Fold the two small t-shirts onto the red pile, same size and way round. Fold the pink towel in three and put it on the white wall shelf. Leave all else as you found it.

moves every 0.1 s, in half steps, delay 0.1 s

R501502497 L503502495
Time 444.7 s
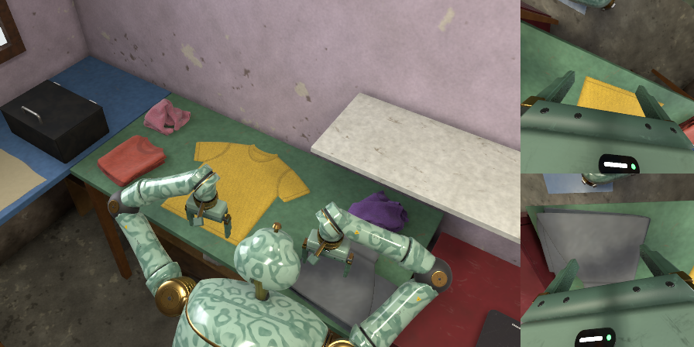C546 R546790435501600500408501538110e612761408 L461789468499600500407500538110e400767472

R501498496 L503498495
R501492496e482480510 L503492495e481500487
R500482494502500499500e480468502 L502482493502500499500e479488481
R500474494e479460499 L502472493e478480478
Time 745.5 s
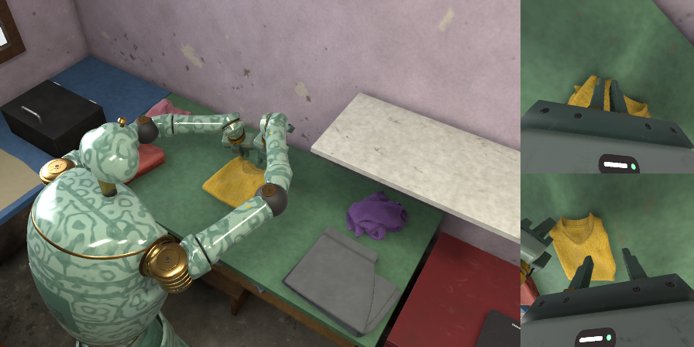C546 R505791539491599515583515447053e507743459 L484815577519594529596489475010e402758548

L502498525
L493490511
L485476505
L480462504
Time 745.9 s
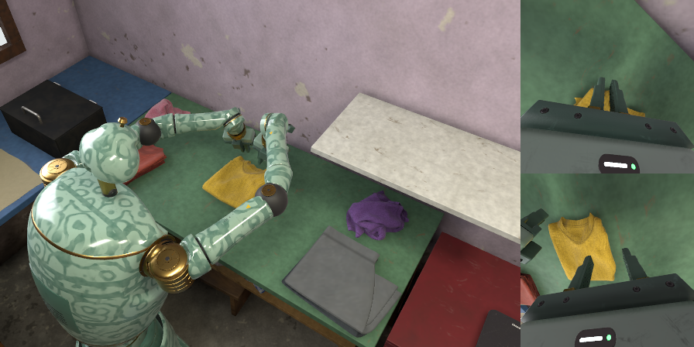C546 R505791539491599515583515447053e507743459 L484814582519594529596488475010e404758547

L478454505
L477454501498502501505
L477460499496506501500
L476468497492510502514
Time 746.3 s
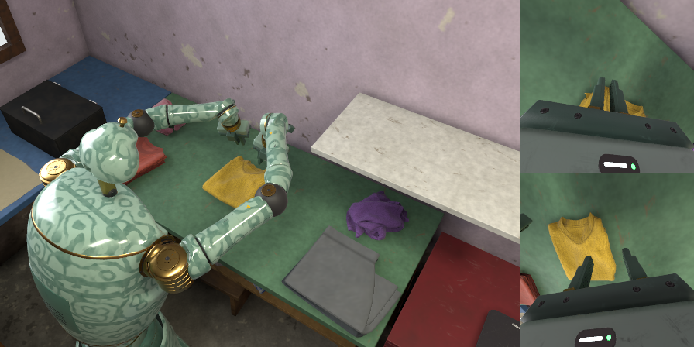C546 R505791539491599515583515447053e507743458 L479804583519594528596488474015e399753551

L473472494489514504500
L471474488487518504509
L469476481487520504500
L467476477487520504509
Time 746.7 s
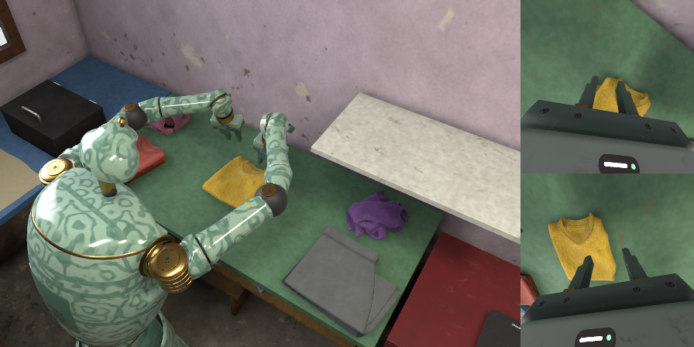C546 R505791539491599515583515447053e507743459 L474798581519596518592488463033e393749555

L466480473485520505500
L464482472484520503507
L466484473486518502500
L469488476489514504503
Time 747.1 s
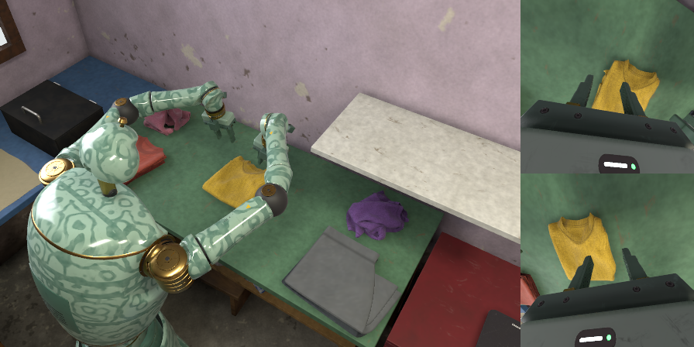C546 R505791539491599515583515447053e507743458 L466794575519598504586486451049e386747559

L477492480492510502500
L482494485494508502500
hold
L497498497
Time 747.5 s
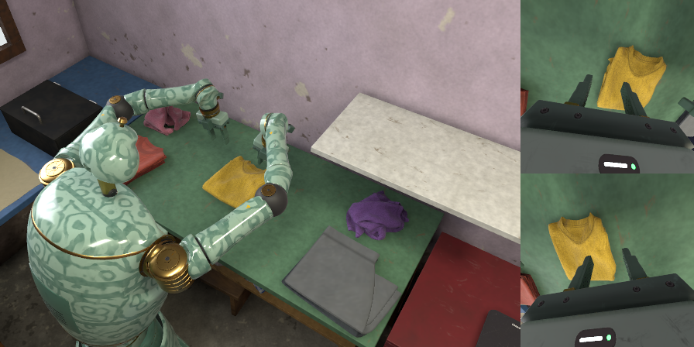C546 R505791539491599515583515447053e507743459 L461793572517598498582484446052e381746561

L499500498
hold
R498500501 L499500498
R498508507 L507508496
R496516514501500497495 L515516495502500499496
R494528521503500497500 L521528493504500499500
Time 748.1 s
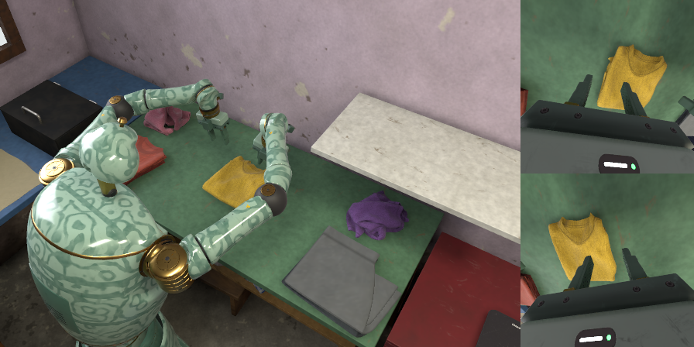C546 R504792540491599515583515447053e506743459 L462793571517598497582484446052e382746561

R492536526503500497497 L525536492506500498496
R492540526504500494500 L523540494506500498500
R492540521504500494500 L520540496506500498500
R494540513503500497500 L513542496506500498500
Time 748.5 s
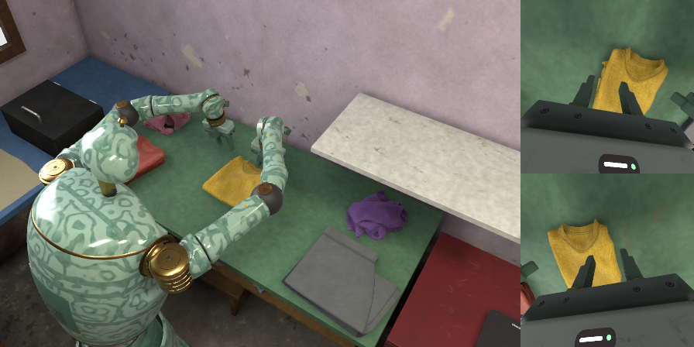C546 R503800545494598517584514448045e504748463 L467801570518598501582485445044e386751559

R496540508503500497500 L510542497
R497544503 L506544498502500499500
R496544501502500499497 L502544499502500499497
R498540501 L499542498
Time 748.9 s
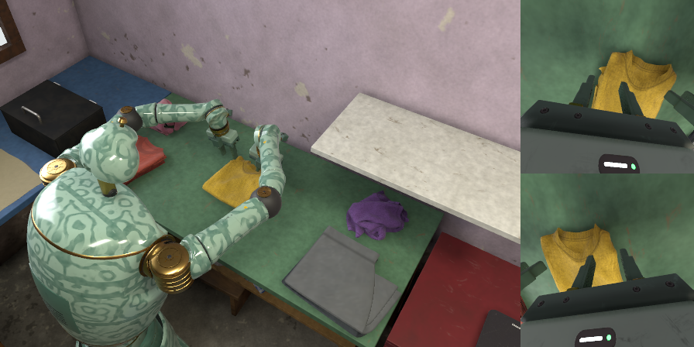C546 R502809548496598519584513448045e503753464 L470811569518598503582486445044e388756558

R499536498 L499534498
R499526498 L499526498
R497518499 L499518498
R498508501 L499508498
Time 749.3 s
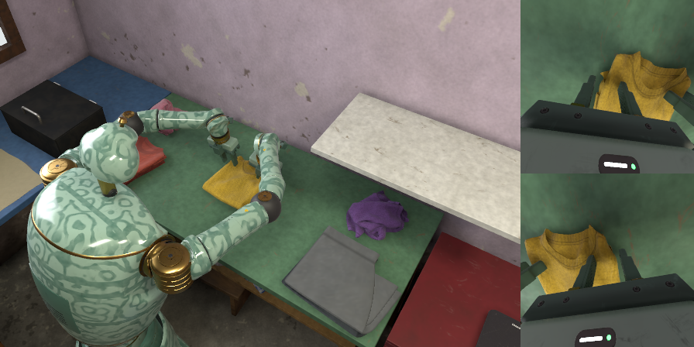C546 R502817548496598519584514448042e503758464 L470819569519598503582486444041e388761558

hold
hold
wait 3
R499500498 L499500498
R499502498 L500502500
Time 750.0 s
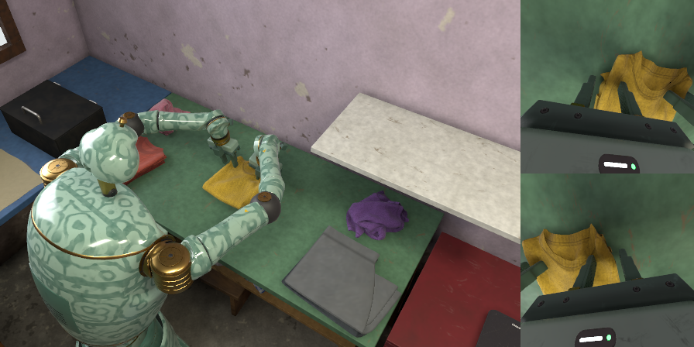C546 R502819548496598519584514448042e503758465 L470820569519598503582486444041e388761558

R500502500 L500504500
R500502500 L502504499
R498502501 L502506499
R500502500 L499506498
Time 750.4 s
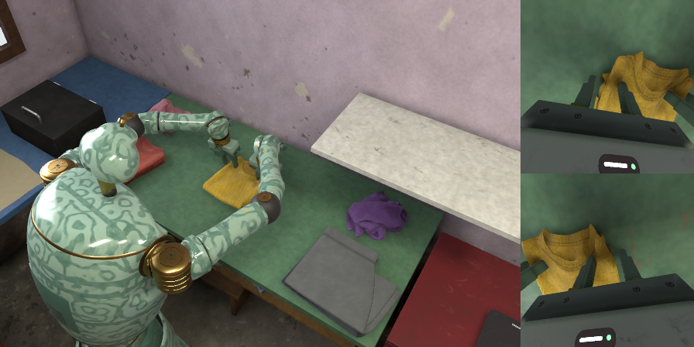C546 R502819548496598519584514448042e503759465 L470822569519598503582486444041e388762558

R499502498 L499504498
R499504498 L500504500
L500504500
L500504500
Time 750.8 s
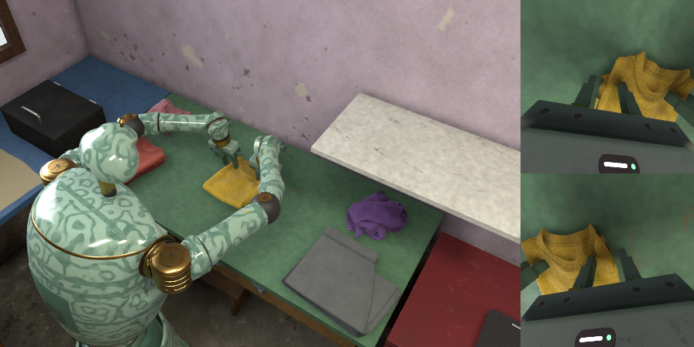C546 R502820548496598519584514448042e503759465 L470822569519598503582486444041e388762558

R498502501499500498495 L502504499500500500496
R497504503 L503504497
R497504503500500500494 L503504497500500500494
R496504501
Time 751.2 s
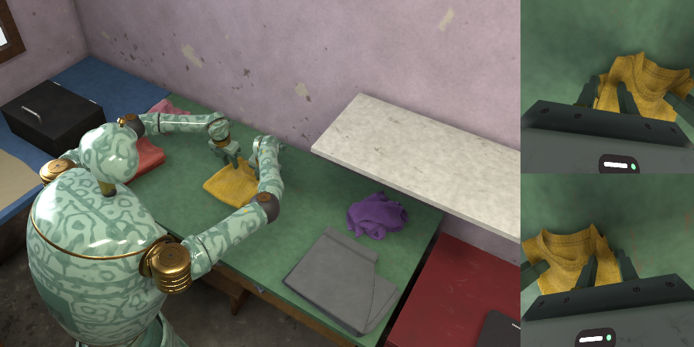C546 R501820548496598519584513448032e502759465 L471823569519598503582486444032e389763557

R498504501498500501490 L502506499501500502492
R499504503497500499490 L503506497
R499506503499500498497 L502506499500500500495
R496504501 L502506499
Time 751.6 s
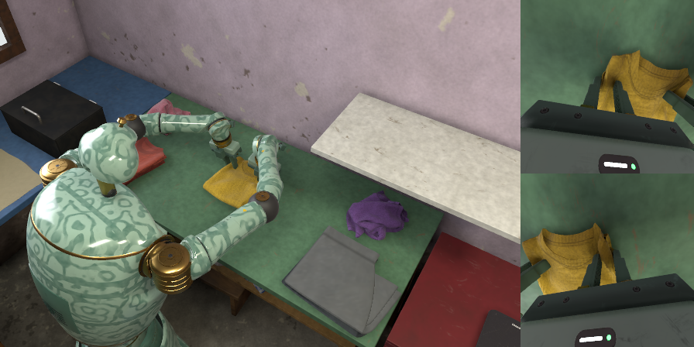C546 R501820549496598519584513448020e502759466 L472822568519598503582486444020e390763557

R496504501500500500493 L502506499501500502494
R497506503 L503506497
R497506503500500500493 L503506497501498502493
R495504504499500498493 L503506497500498500493
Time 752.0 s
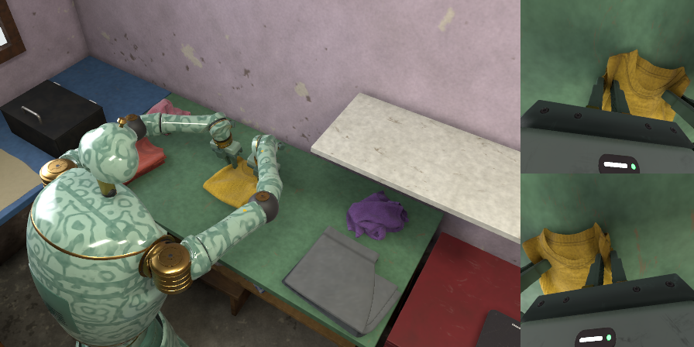C546 R500820549496598520584514448005e502759466 L472822568519598503582486444008e390763557

R497506503 L504506499500500500500
hold
hold
hold
R498500501 L500500500502500499500
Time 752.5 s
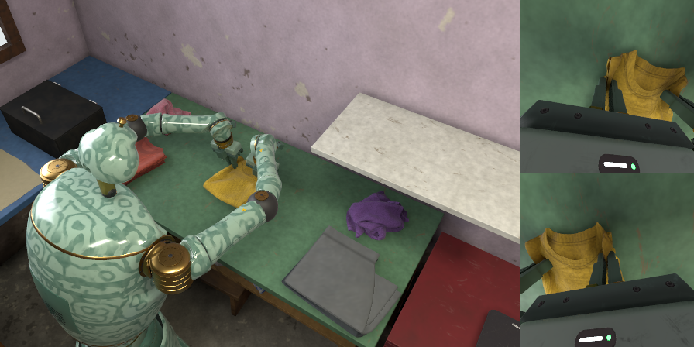C546 R499820550497598520584513448005e501759467 L473822567519598503582486445008e391763556

R497494499502500499500 L499494498504500499500
R497486497506500498500 L497486497503500497500
R497476497506500498500 L497478497505500496500
R499472496506500498500 L497474497507500496500
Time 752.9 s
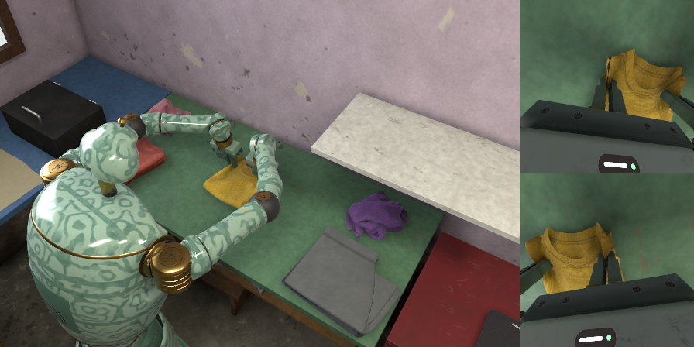C546 R499818549497598521584514448005e503758465 L473821567521598505582486444007e389762557

R499474496508500498500 L497476497506500494500
R497478499508500498500 L499478496504500494500
R497480499506500498500 L499480496503500497500
R499484498 L497484499503502497500
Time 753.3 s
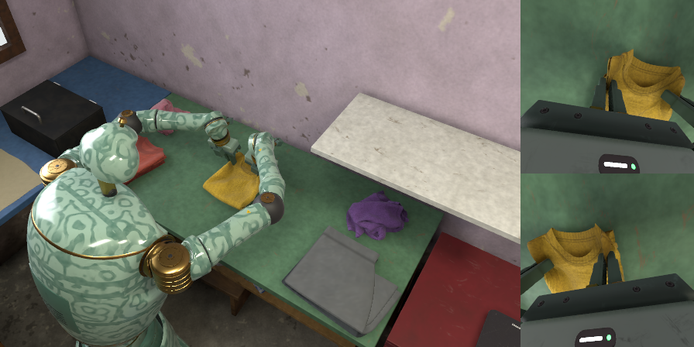C546 R499813549499596526585515449005e505756462 L472816567524596510581485444007e387759559

R499488498502500499500 L497488499
L499494498502500499500
L499498498
hold
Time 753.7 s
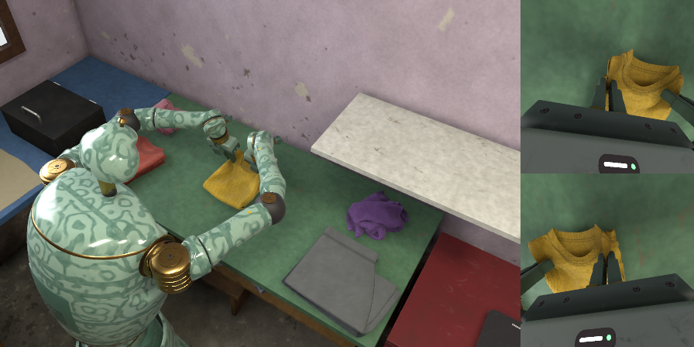C546 R499810549500596528585515449005e506755461 L472813566526596511581485443007e386758559

hold
hold
R499498498
R499502498 L500502500498500501500
R502506499499500503500 L500508500496500501500
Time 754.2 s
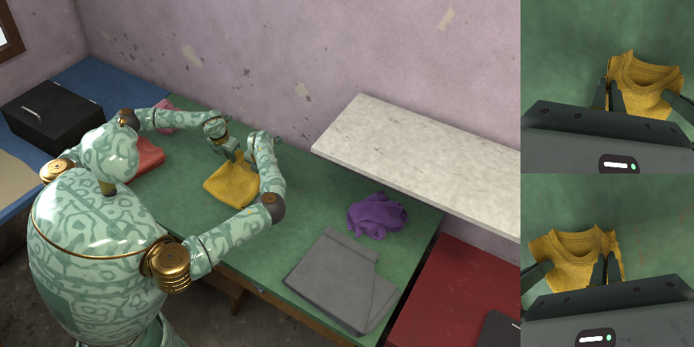C546 R499810549500596528585515449005e506755461 L472813566526596511581485443007e386758559

R504512499498498507500 L501516502495498504500
R506516498497498511500 L501522502494498506500
R506518498497498511500 L501524502494500506500
R504518499499498509500 L501522502495500504500
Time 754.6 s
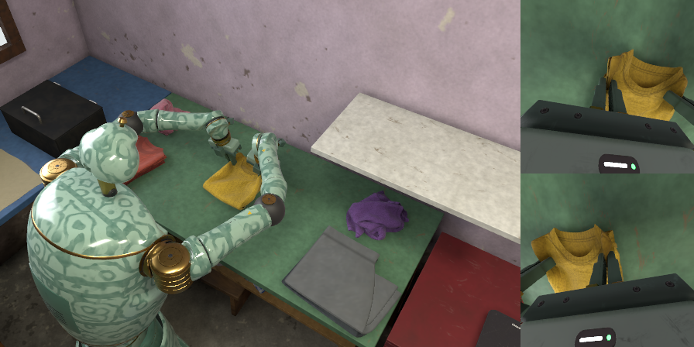C546 R500814549493596526584520450005e506757461 L473817567522597507582485444007e388760558

R504514499498500507500 L500518500495500504500
R504510499498500507500 L500512500497500503500
R502506499 L501506502
L500504500498500501500
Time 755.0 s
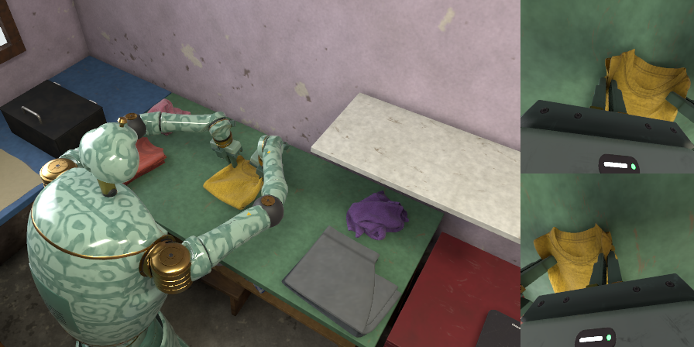C546 R501817549488596525583524450005e505759462 L473821567520598504582486445007e390762557

hold
hold
hold
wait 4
R503494497501498502512
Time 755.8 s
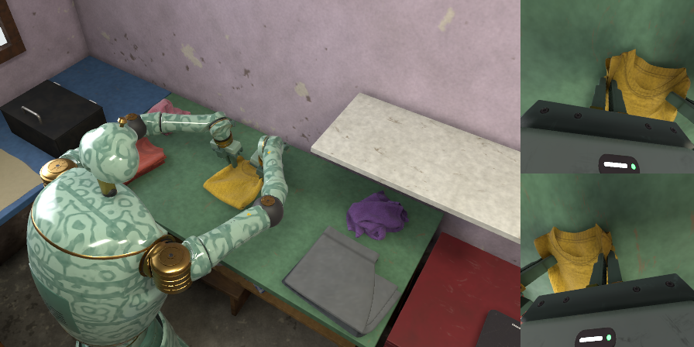C546 R501817549488596525583524450005e505760462 L473821567520598503582485445007e390762557

R507490496504498505527
R511488496504500505500
R516490497504500505514
R516492497504498505500
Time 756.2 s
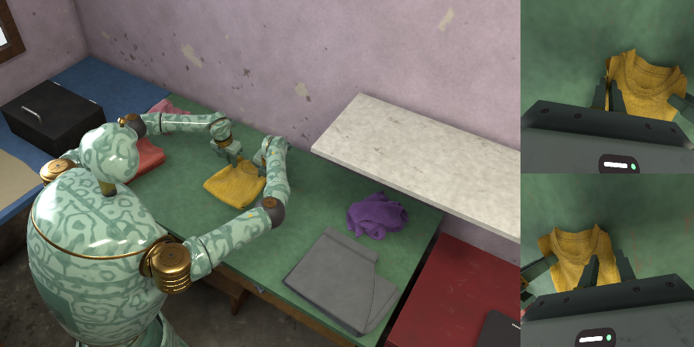C546 R503815548485595527583527451044e506760461 L473821567520598503582485445007e390762557

R512496498
R507500502501500502500
R501506504
R499516503
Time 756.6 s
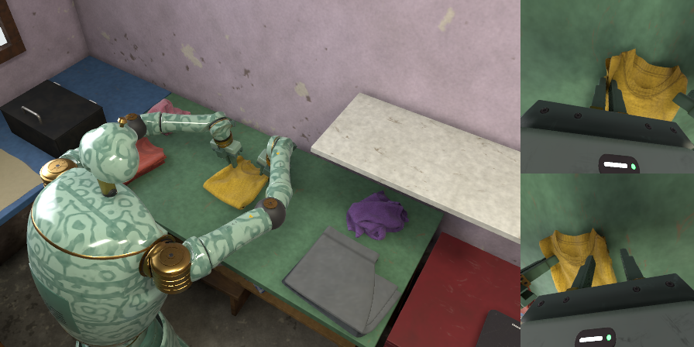C546 R505815548482594528583530452046e506760461 L473821567520598503582485445007e390762557

R498522501
R498516501
hold
hold
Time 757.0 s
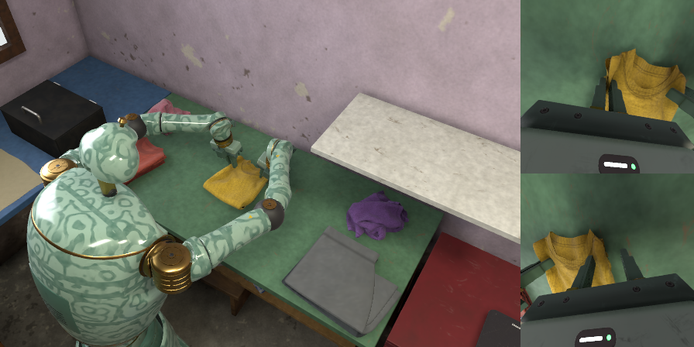C546 R505818549482594528582530452046e505762461 L473821567520598503582485445007e390762557

hold
R492494502
R487492506
R485498507
R489506506
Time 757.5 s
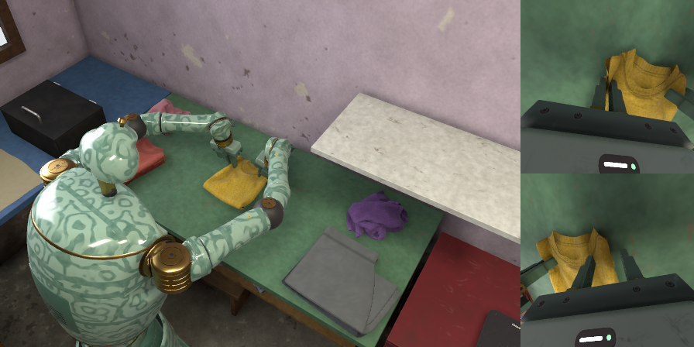C546 R503817550482594528582530452046e505762462 L473821567520598503582485445007e390762557

R493506504
hold
hold
hold
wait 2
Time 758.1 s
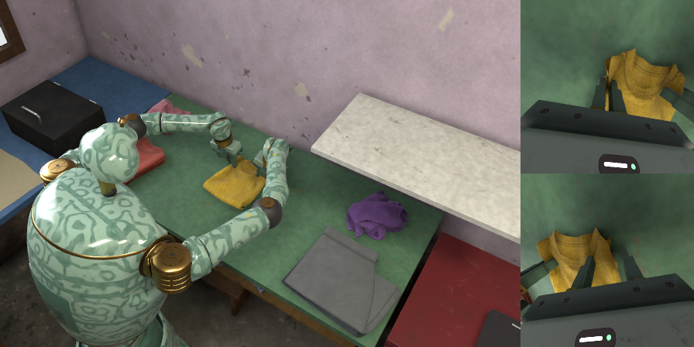C546 R502819551482594528582530452046e504762463 L473821567520598503582485445007e390762557

hold
R499500498
hold
R500502500
R498502501
hold
R500500500
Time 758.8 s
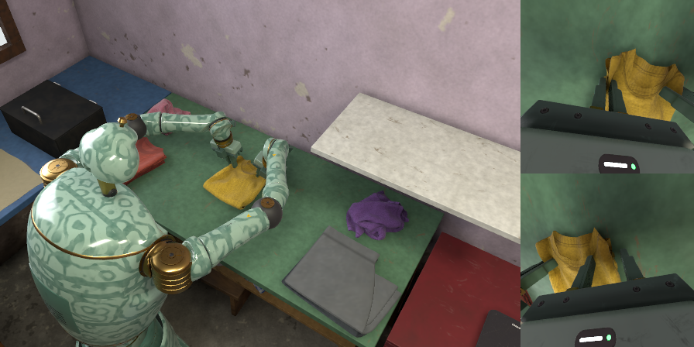C546 R502819551482594528582530452046e504763463 L473821567520598503582485445007e390762557

R500502500
R498502501
R498504501501500502494
R496504501
R494502502500500500494
R492502502
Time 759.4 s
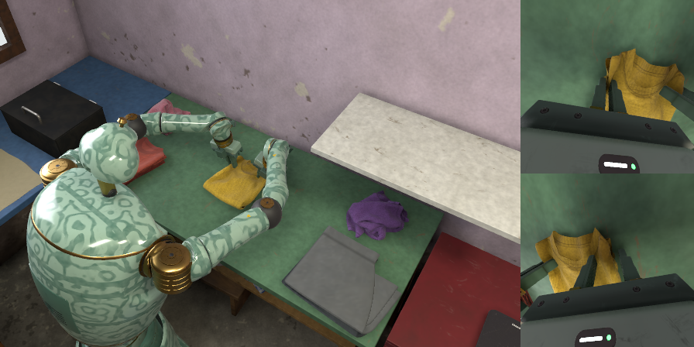C546 R502819551482594528582531452040e504763463 L473821567520598503582486445007e390762557

R495500504500500500490
R495502504500500500490
R496500501500500500497
R496500501
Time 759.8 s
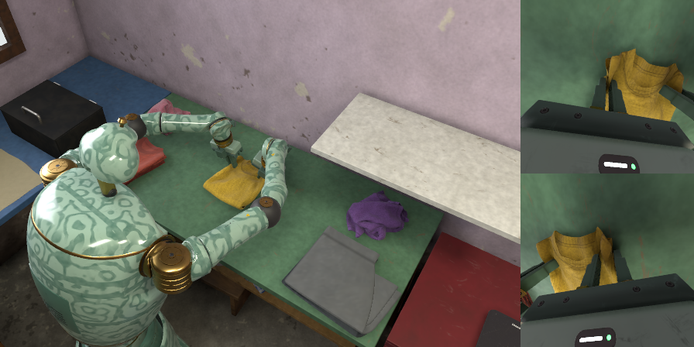C546 R501820552482594528582530452024e503763464 L473821567520598503582485445007e390762557

R496502501500500500492
R494502502
R494502502500500500493
R495504504500500500493
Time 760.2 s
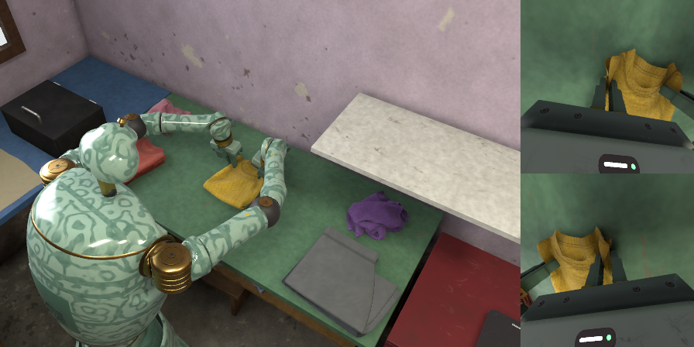C546 R500820552482594528582530452014e503763465 L473821567520598503582485445007e390762557

R496504501
hold
hold
hold
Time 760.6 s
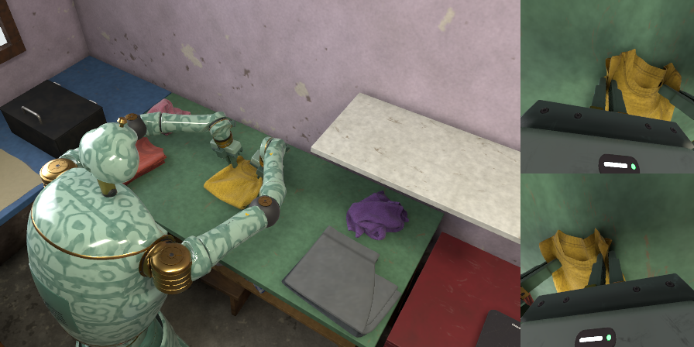C546 R499820553482594528582530452008e502763465 L473821567520598503582485445007e390762557

R497498499501500497500 L500494500502500499500
R497492497503500495500 L499488498503500497500
R499484496503502495500 L497482499504500494500
R498476494504502492500 L497476497504500494500
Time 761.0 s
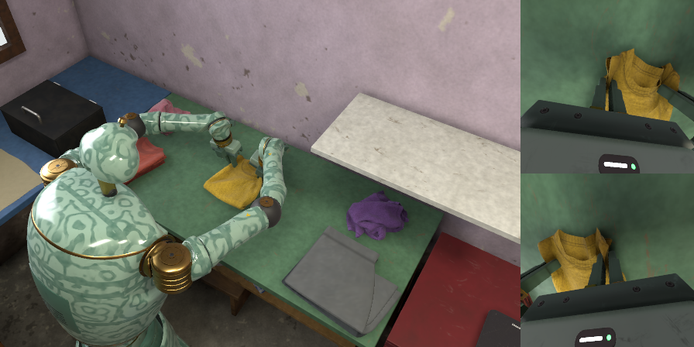C546 R499819552484594529583529452007e503762464 L473820567521598505582485444007e390761557

R498474494504500492500 L497474497504500494500
R498474494504500492500 L497474497504500494500
R499476496504502492500 L497476499504500494500
R501480496502500493500 L499480496505500496500
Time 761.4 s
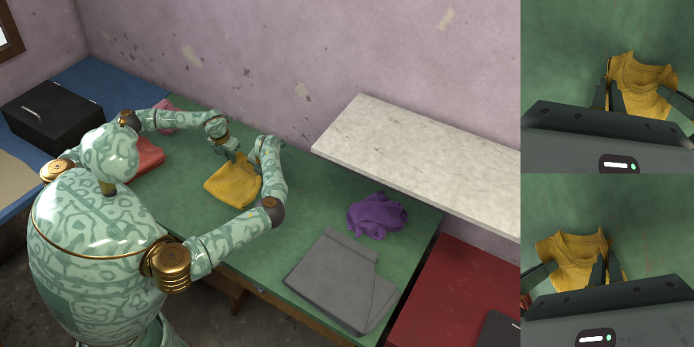C546 R499813551490594532584526452007e506759461 L472814567525596508581483444007e386759559

R499486496501500496500 L499484496503502497500
R499488496501500497500 L497490499
hold
L499498498
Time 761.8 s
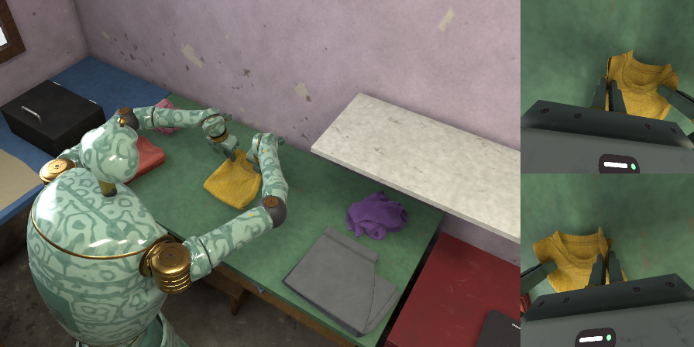C546 R499810551493594533585523452007e507757460 L472811566527596510580483443007e385758560

hold
hold
hold
R496490495501500497500 L496490495502500499500
R492480490 L492480490503500497500
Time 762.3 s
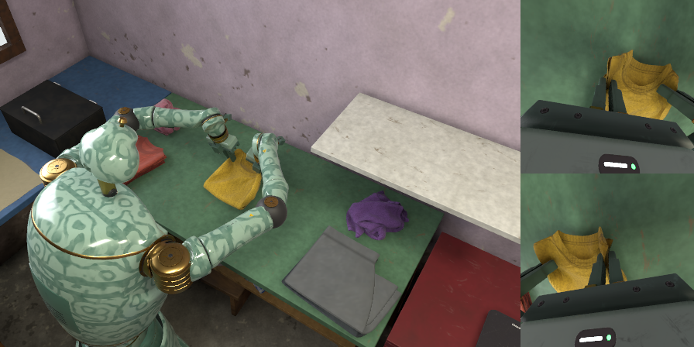C546 R498810551493594533585523452007e507757460 L472811566527596510580483443007e385758560

R489468485503500497500 L489468485505500496500
R486462483505500496500 L488462483505500496500
R488460483505500496500 L488460481505500496500
R488460483505500496500 L488460481505500496500
